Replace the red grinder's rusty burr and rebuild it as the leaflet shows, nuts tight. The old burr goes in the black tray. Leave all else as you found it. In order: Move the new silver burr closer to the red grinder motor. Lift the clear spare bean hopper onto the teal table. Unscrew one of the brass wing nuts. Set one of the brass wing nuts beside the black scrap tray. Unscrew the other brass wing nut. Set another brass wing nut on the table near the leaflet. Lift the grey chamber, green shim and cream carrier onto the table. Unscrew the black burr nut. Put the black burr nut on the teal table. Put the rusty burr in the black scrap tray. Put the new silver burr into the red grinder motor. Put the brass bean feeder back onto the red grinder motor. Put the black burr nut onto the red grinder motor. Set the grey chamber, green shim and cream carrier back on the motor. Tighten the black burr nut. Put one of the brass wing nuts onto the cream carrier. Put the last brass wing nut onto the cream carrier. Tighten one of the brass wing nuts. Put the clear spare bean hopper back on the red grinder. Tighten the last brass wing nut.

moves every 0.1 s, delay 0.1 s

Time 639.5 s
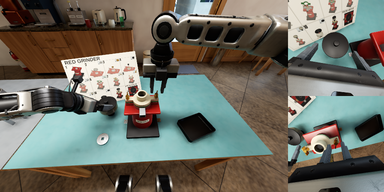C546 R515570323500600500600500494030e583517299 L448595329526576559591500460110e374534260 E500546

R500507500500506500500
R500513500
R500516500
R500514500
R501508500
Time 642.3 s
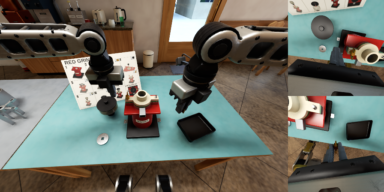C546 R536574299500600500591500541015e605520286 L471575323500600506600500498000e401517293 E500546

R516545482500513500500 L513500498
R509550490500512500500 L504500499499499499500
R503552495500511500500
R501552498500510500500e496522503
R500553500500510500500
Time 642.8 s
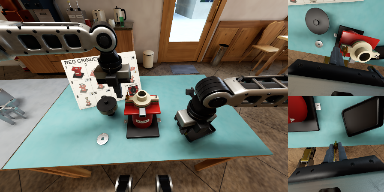C546 R542600292500600500598500519015e612533280 L475575322501600500600499503000e408517297 E500546

R500552500500510500500
R500546500500509500500
R500538500501507500500
R500526500501504500500
R500515500
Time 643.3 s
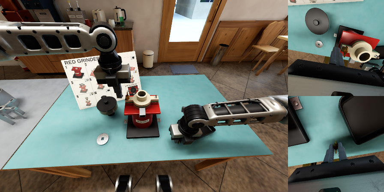C546 R542625292501600500600499503015e609546281 L475575322501600500600499503000e407517296 E500546

R500506500
hold
hold
R500500500500500501515 L505500500
L509501499
L509501491
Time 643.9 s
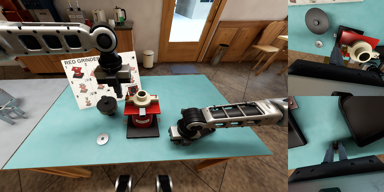C546 R542628292500600500600500503029e609548281 L476575322501600500600499503000e408517297 E500546

L507500485500501500500
R500500500 L511499487
L518500494
L521500500
R500499500 L522500504
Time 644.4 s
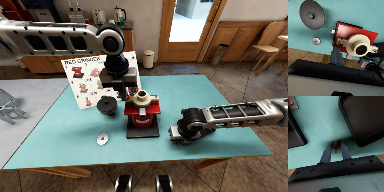C546 R542628292500600500600500503030e609548281 L482575317500600501600500502000e412516299 E500546

R500493500 L514500511
R500486500 L506500518
R500484500 L499500521
R500486500 L496500520
R500492500 L489501514e496498498
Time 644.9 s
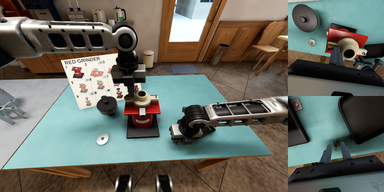C546 R542623292500600500600500503030e610546281 L488575323500600500600500502000e419517302 E500546

L482500506
R500500500 L478500500
L479500496
L486500489
L494500482
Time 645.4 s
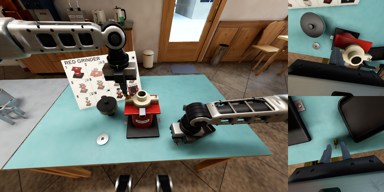C546 R542621292500600500600500503030e610545280 L479575326501600500600499502000e412517299 E500546

L501500479
L505500480
L512500486
L518500493
R500500500 L521500499
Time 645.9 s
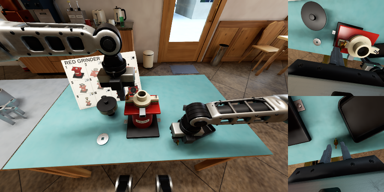C546 R542621292500600500600500503030e610545280 L480575317500600501600500502000e410517298 E500546

L520500504
L514500512
L506500518
L500500521500500500500e506499502
L496500521
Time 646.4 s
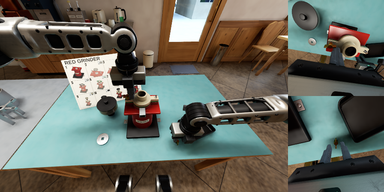C546 R542621292500600500600500503030e610545281 L488575321500600500600500502000e419517302 E500546

L489500514
L481500506
L478500500
L480500496
L487500488
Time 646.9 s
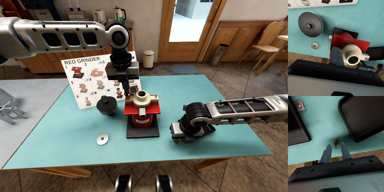C546 R542621292500600500600500503030e610545280 L482575327500600500600500502000e414517300 E500546

L494500482
L499500479
L504500480
L512500486e508495503
L519500494
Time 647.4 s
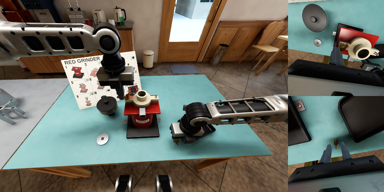C546 R542621292500600500600500503030e610545280 L479575318500600500600500502000e409517298 E500546

L521500500
L520500504
L513500511
L506500518
L500500521
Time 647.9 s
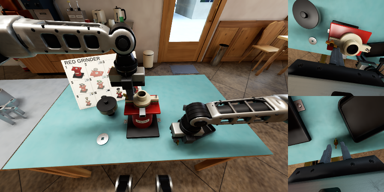C546 R542621292500600500600500503030e610545281 L488575319500600500600500502000e418516301 E500546

L496500521
L489500514
L482500506
L478500500
L479500496e482497491
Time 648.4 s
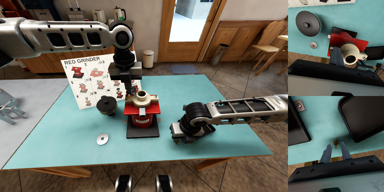C546 R542621292500600500600500503030e610545280 L484575327500600500600500502000e416518301 E500546

L486500488
L494500482
L501500479
L505500480
L512500486
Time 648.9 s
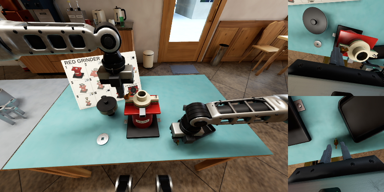C546 R542621292500600500600500503030e610545280 L478575320500600500600500502000e409517298 E500546

L518500494
L521500500
L520500504
L514500511
L506500518
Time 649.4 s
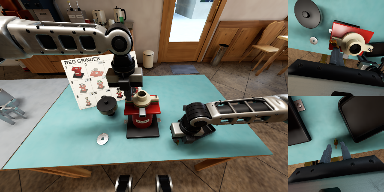C546 R542621292500600500600500503030e610545280 L487575317500600500600500502000e417516301 E500546

L500500521
L496500521
L488500514e494498497
Re498497502 L482500506
L479500500
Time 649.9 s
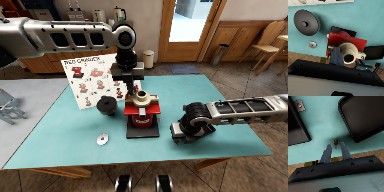C546 R542621292500600500600500503030e610545280 L486575326500600500600500502000e418517302 E500546

L479500496
L486500488
L494500482
L500500479
L503498480
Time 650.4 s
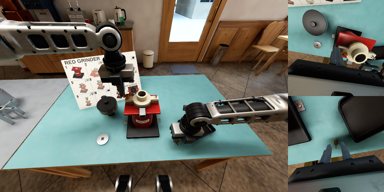C546 R542621292500600500600500503030e610544281 L478575323500600500600500502000e410517298 E500546

L503491487
L503486497
L509488509
L515492517
L511497513
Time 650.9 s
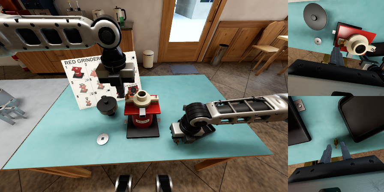C546 R542621292500600500600500503030e610544281 L480571319500600500600500502000e411515298 E500546

L504500504
L500500500
hold
L500500500500500500530
L500500500500504500500
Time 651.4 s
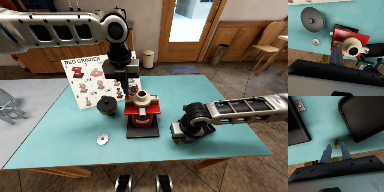C546 R542621292500600500600500503030e610544281 L483570322500600500600500502000e414515300 E500546

L500500500500507500500
L500500501500509500500
L500501501500509500500
L500507500
L500513499500502500500e499502500
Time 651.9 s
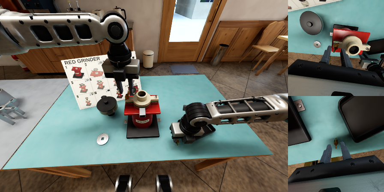C546 R542621292500600500600500503030e610544281 L483570322500600500599500490030e414515300 E500546

L500516500
L500514500
L500508500
hold
hold
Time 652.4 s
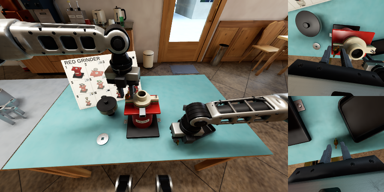C546 R542621292500600500600500503030e610544281 L483576322500600500599500488030e414517300 E500546

L500500500500500500470
hold
hold
hold
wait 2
R500488500500503499540 L500500500500478500500
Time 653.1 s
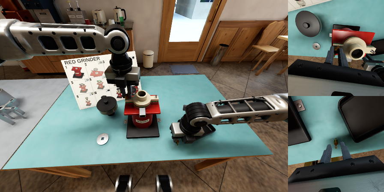C546 R542621292500600500600500503030e610544281 L483576322500600500599500488015e414517300 E500546

R500475500500505499540 L500500500500456500500
R500462500500508500540 L500500500500449500500
R500454500499510500526 L500499500500452500500e500491498
R500451501499511500500 L500491500500470500500
R499450501500511500500 L497483499
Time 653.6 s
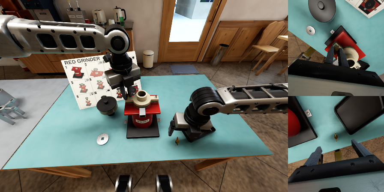C546 R542603292500600500599500489096e612538280 L483576322500600500581500559015e415515300 E500546

R496451503500512500500e497475502 L484482495500502500500
R491452506500513500500e492473507 L468487490500506500500
R482455511499514499500 L456493486500507500500
R476460516499514499500 L451497484500508500500
R469469521500514500500 L448500484500508500500
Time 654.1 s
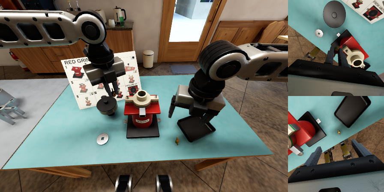C546 R536577296500600500594500466096e609524283 L468569317500600501584499555015e403513293 E500546

R464477524500514500500 L448500484499508500500
R460486526500513500500 L448500483499508501500
R459493528500512500500 L448501483500508501500e467512456
R459498529500512501500 L448506484500509501500e470514453
R458501529501511501500 L450513485499510501500e475517454
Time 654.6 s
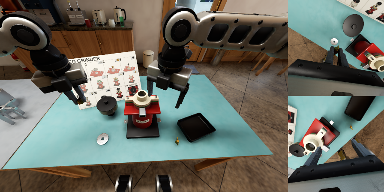C546 R516567310501600499583499444096e589517296 L440570309501600501591499541015e381520271 E500546

R459505528501510500500 L457525486499510500500
R463509525501510500500 L464535488500510500500
R477516516 L475544492500510501500
R490519508500502501500 L485550496500510501500
R498514503 L494553498500509500500
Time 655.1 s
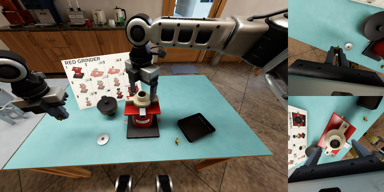C546 R499572322501600500573499431096e569518304 L420588303500600500597500523015e372530251 E500546

L498554499501508500500
L500554500501508500500
L501552500500508500500
L500547500500507500500e504507516
Re500497499 L500540500501506500500e505505515
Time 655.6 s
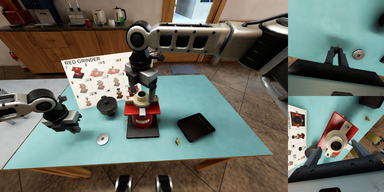C546 R498575322500600499573500431096e568520304 L419617302500600499600500507015e372535254 E500546

L500526501
L500515500
L500506500
hold
hold
R500508500 L500501500500500500515
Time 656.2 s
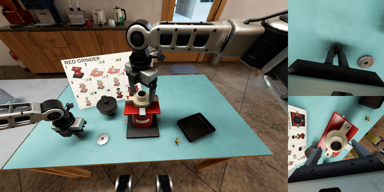C546 R499574322500600499573500431096e568519304 L419627303500600500600500503015e374537259 E500546

R501516500
R501522501
R501524501
R501522500501500500500
R501516499
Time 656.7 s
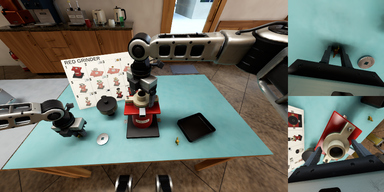C546 R499583323500600499573500431096e568524305 L419627303500600500600500503030e374537259 E500546

R501509500
hold
hold
hold
R500499500500500500460 L500492500
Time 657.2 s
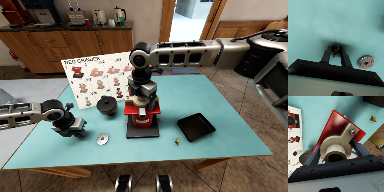C546 R499588322500600500573500431096e569526305 L419627303500600500600500503030e374537259 E500546

R500499500500500500460 L500485500
R500500500500500500460 L500483500
R500500500500500500490 L500486500
R500500500500500500490 L500492500
R500500500500500500490
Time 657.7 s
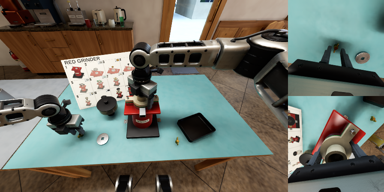C546 R499587322500600500573500431080e569526305 L419621303500600501600500503030e373535256 E500546

hold
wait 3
R499492500 L500487500500501500470
R500483500 L500473500500502500500
R500476500 L500459500500503500500
R500473500 L501451500500504500500
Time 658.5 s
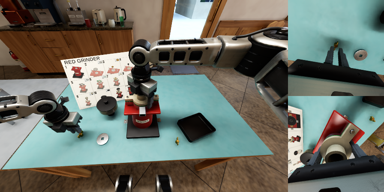C546 R499584322500600500573500431080e569524304 L419615303500600501600500502000e372534253 E500546

R499473500e499484498 L503448501499505500500
R502475501e502484497 L506448502499505500500
R515480508 L513450504500505500500
R529486517 L521454507500505500500
R540492523 L531460511499506500500e511482533
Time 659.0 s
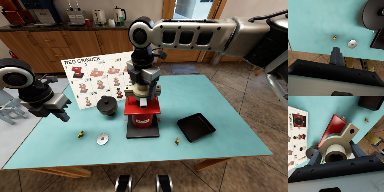C546 R502572324500600500573500431080e571518303 L422587304500600501600500493000e372530251 E500546

R545497527 L539469513499506500500e517478541
R548499528 L545479515500505500500e523478545
R548499527 L549488516500505500500
R548498527 L551494517500505500500
R547499527 L550499517500504500500
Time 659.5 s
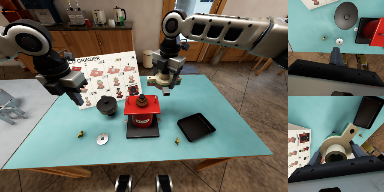C546 R526570337500600500573500431080e586519298 L444572310500600500599500483000e382519273 E500546

R547500527e516501492 L550500517500504499500
R546504527e512502494 L551500517500504499500
R539517523e509508496 L551500517501504499500
R531533518 L551500517501505499500
R518545510 L550500517500505500500
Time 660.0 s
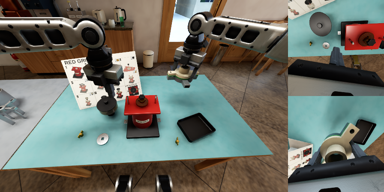C546 R551574351499600500573500431080e595523294 L472572319500600500597500475000e404515294 E500546

R507550504 L549501517500504500500e547497521
R500553500 L548504516501504499500e547499517
R498553500 L544508515501504499500
R499553499 L528515510
R499552499 L511519505501501500500
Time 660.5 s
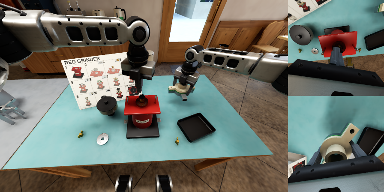C546 R556602354500600500573500431080e595536295 L498574328500600499595500467000e430515305 E500546

R499546499e491519503 L501514501
R499538500 L500505500
R500525500
R499514499
R499504500
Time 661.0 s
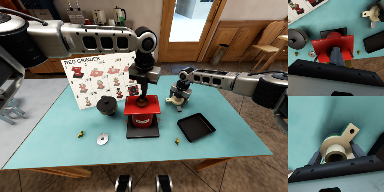C546 R556626354500600500573500431080e591546296 L502579329500600500594500467000e433518306 E500546

hold
hold
R500500500500500500516 L498499496
L494499493
L488499496
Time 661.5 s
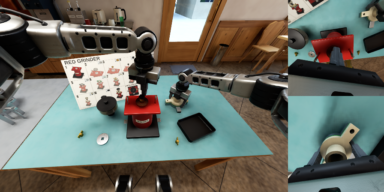C546 R556627354500600500573500431094e590547296 L501579328500600500594500466000e433518306 E500546

R500501499 L483500498
L482500492
L486500484
L493501478
R501498499 L498500480e494495497
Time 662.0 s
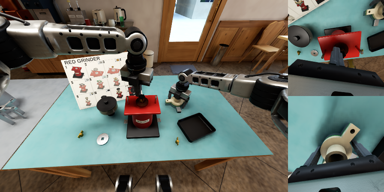C546 R556628354500600500573500431096e590547296 L494579325500600501594500467000e425518304 E500546

R500489500 L507500482
R500480500 L516500485
R501477501 L523500491
R501480500 L522501498
R499488500 L517501507
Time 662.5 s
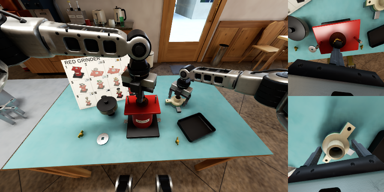C546 R556621354500600500573500431096e592544296 L498579317500600500594500467000e428516304 E500546

L512501517
R501501501 L506501522
L501501521
L493500518
L483500515
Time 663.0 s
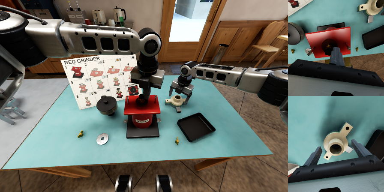C546 R556617354500600500573500431096e593543296 L504579323501600499594499466000e434518306 E500546

L476500509
L477501502e482498496
L482501492e485496496
L487501484e487496496
L493501478
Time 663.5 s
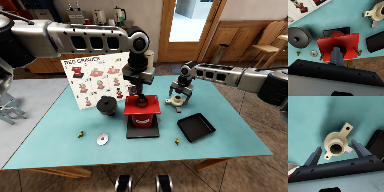C546 R556618354500600500573500431096e593543295 L496579327501600501594500467000e427518304 E500546

L498501478
L506500482
L516501485
L523501492
L522501498
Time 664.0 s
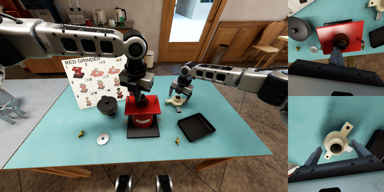C546 R556618354500600500573500431096e593543296 L496579318500600500594500467000e426517304 E500546

L517500507
L513500517
L507500523
L501500522
L494500517
